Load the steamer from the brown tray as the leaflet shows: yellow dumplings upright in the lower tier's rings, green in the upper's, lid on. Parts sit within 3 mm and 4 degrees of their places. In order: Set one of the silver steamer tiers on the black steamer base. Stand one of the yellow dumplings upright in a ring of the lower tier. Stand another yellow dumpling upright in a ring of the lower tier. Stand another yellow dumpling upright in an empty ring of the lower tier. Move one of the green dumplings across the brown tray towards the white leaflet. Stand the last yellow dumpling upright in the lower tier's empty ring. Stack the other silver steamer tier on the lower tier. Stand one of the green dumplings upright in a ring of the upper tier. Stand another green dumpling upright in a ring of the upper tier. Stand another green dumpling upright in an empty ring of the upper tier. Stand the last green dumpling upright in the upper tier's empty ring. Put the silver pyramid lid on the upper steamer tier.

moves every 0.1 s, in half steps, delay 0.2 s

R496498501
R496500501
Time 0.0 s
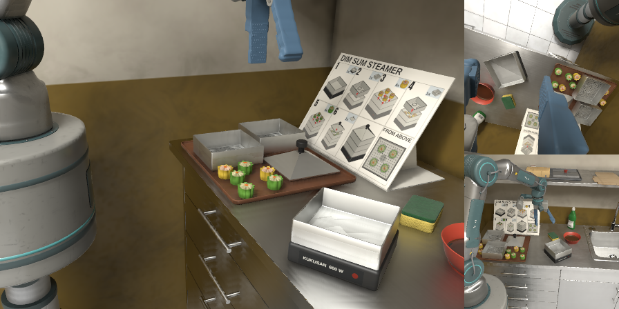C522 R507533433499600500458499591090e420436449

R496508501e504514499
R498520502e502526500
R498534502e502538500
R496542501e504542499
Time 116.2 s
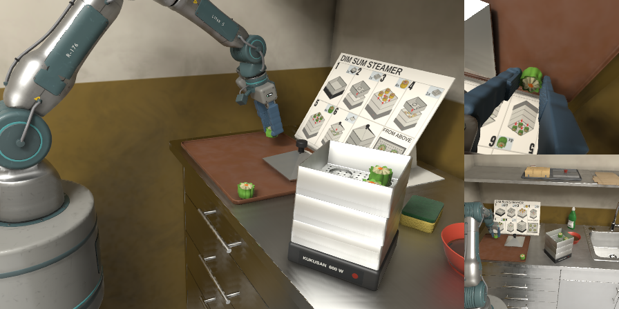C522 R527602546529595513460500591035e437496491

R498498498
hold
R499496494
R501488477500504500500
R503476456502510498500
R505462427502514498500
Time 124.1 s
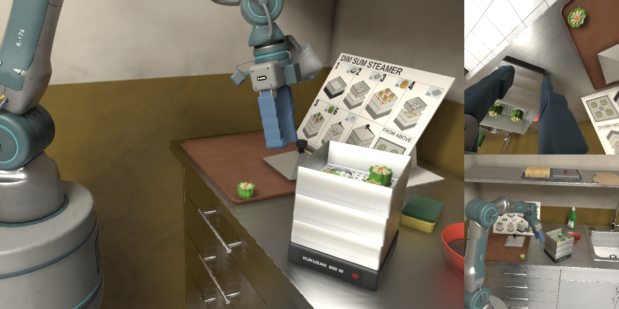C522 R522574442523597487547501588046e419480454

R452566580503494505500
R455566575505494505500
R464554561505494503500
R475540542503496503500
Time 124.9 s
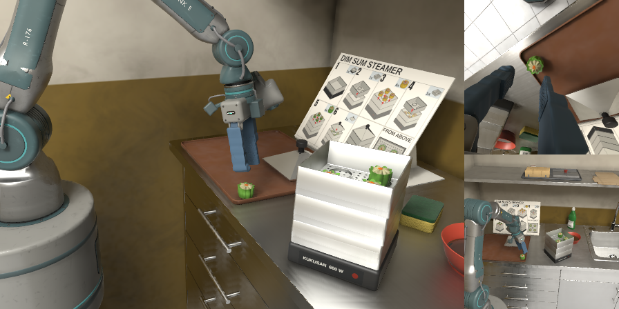C522 R508596467518598491541501591046e418480461

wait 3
R498498498
hold
R498498500
hold
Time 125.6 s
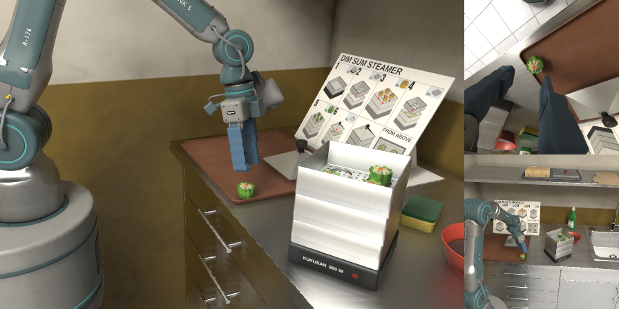C522 R508596466518598491541500591046e418480461

hold
R500518502
R503542503
R502560502
R498560500
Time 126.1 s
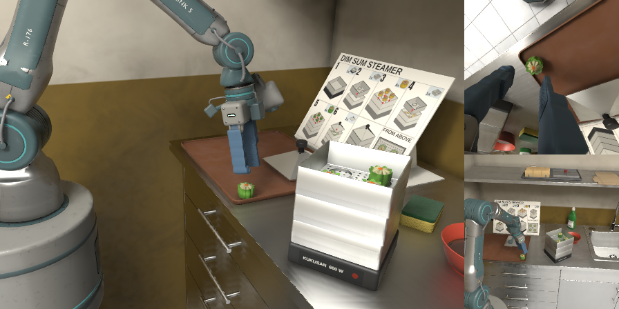C522 R509600467518598491541500591046e421481462

R496544501
R496524501
R496510501
hold
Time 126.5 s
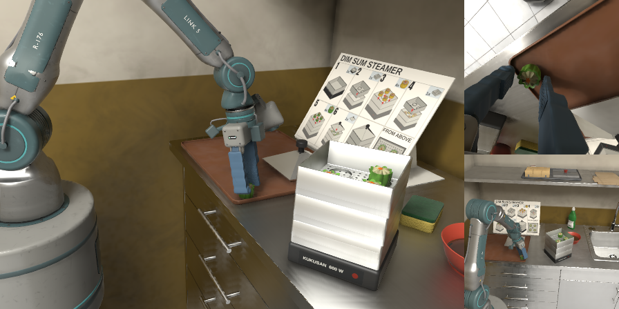C522 R509610467518598491541500591046e427484463

hold
R498496500500500500488
hold
hold
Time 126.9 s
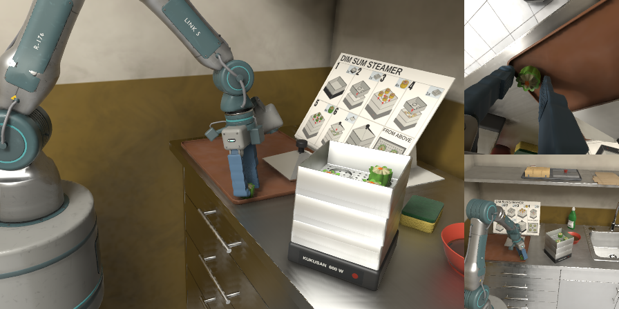C522 R509611467518598491541500591045e427484463

hold
R498496500
R498480500
R498464500
R498454498500500498500
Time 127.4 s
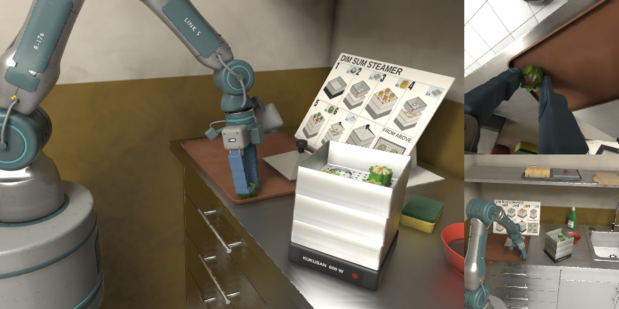C522 R509611467518598491541500591035e426483462

R498458498
R498472500
hold
hold
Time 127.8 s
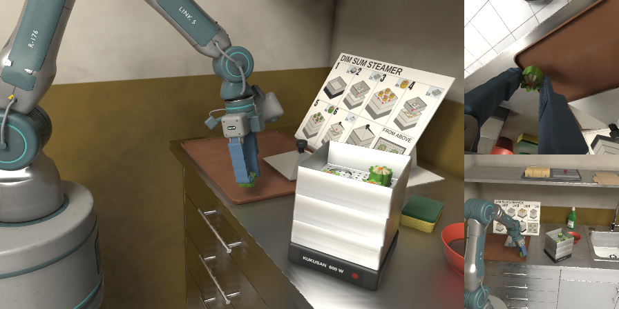C522 R509603467519598491541500591035e422481462

hold
hold
R500476498
R503452493
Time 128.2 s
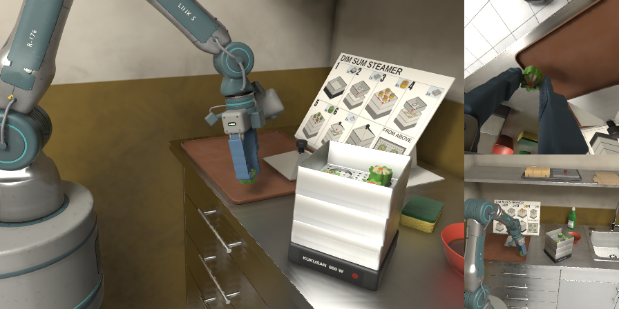C522 R509602467519598491541500591035e422481462

R513432483500502498500
R523422474
R533418464498504498500
R539418455497504497500
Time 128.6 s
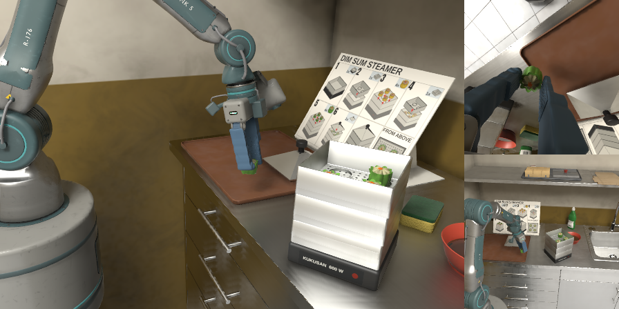C522 R510594465519598491542500591035e418480461

R548420447497504495500
R553422441497506495500
R556428437497506495500
R559434432497506495500
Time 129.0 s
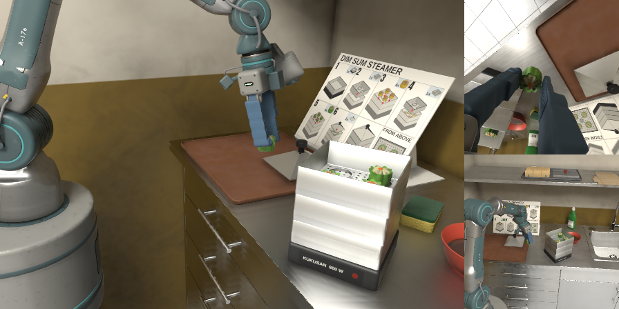C522 R520575454522597489544500590035e418480457

R564442427496508493500
R568452426494508493500
R569472423494506493500
R567490424494506493500
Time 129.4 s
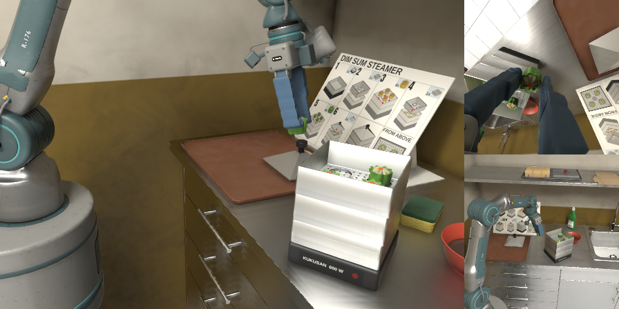C522 R532563442524596487548500587035e424482454

R554506437496506493500
R536512457497504495500
R516508480
R503502495
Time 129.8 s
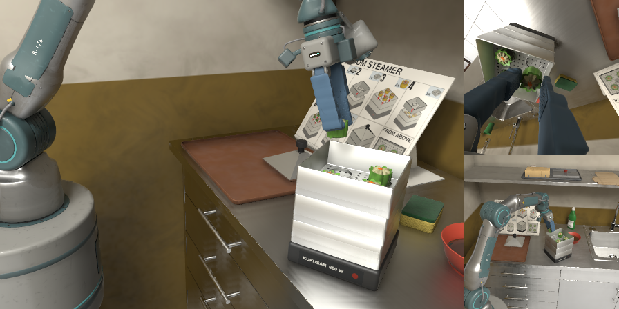C522 R548561425527595483553500585035e437489449

hold
hold
hold
hold
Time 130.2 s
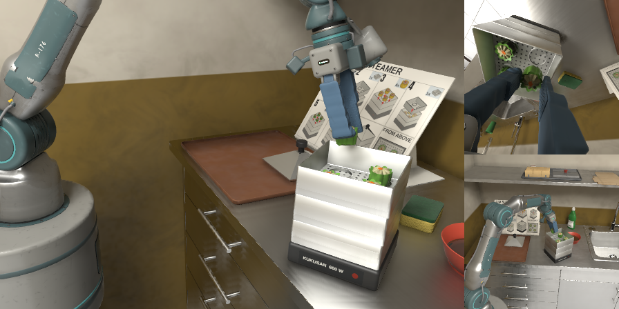C522 R549562424528594482553500585035e437490448

R497496503
hold
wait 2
R496512501
R494530499
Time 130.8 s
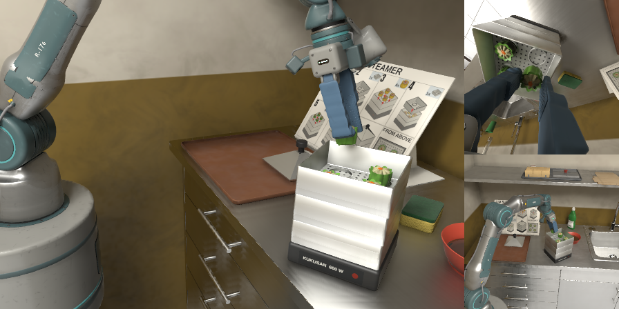C522 R549562424528594482553500585035e437489449

R494546499
R496548501500500498500
R496544501
R496532501
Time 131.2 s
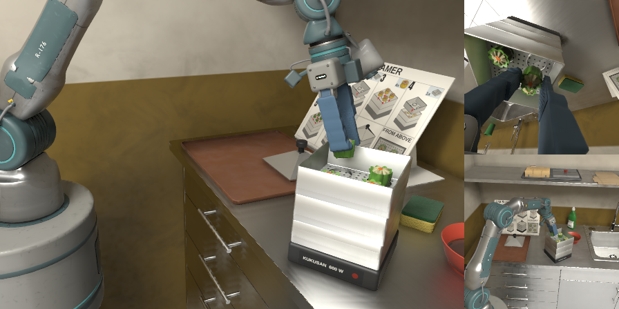C522 R549571424528594482553500585035e438490448

R496520501
R496510501
R495504503
R493500504500500502500
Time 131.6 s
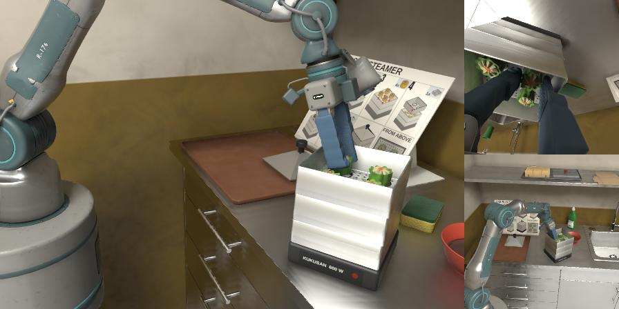C522 R548577424529594482553500585035e439491448

R495500503504500507500
R498502502509500512500
R502502500510502516500
R502500500509500514500
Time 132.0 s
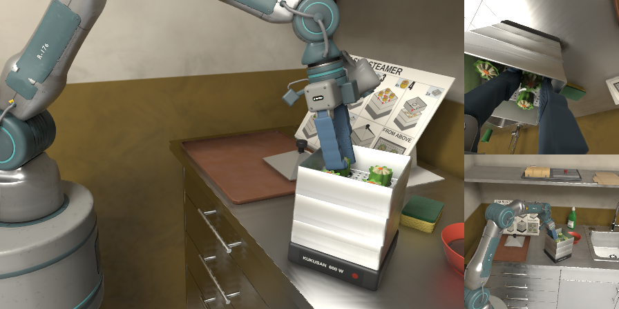C522 R548577424524596485553500585035e441492448

R500498502506500509500
R497498503502500502510
R497496505500500500500
R499496504
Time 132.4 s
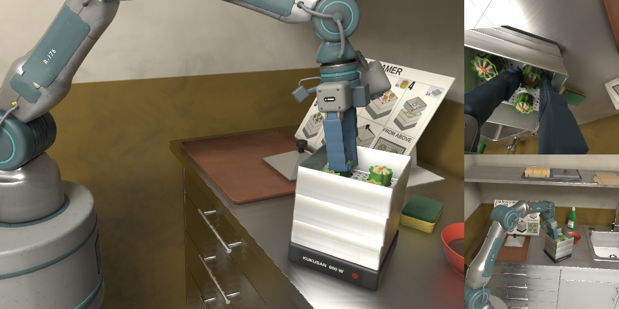C522 R549578424517598489553500585035e446496446

hold
hold
hold
hold
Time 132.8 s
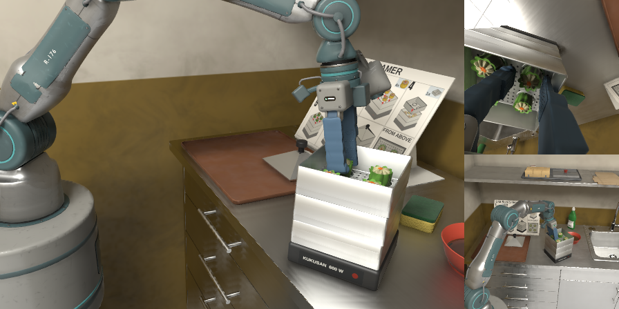C522 R549578424517598489553500585045e446496446

hold
R497482503
R497468503
R491466504
R485474507
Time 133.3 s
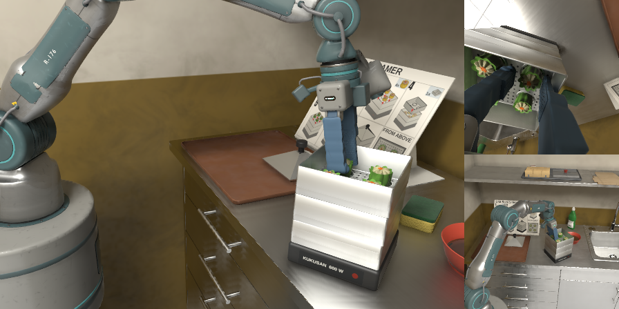C522 R549577424517598489553500585045e446496446

R476486513
R473494518
R479496515
R488496509
